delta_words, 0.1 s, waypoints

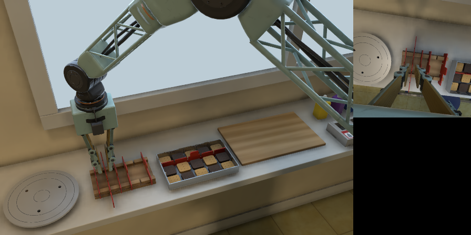R -244 785 806, 0 100 0, 95 0 32, 20. Camera 873, -1 60 80, 100 1 0

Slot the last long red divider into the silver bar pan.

R down 5 tipaway 0
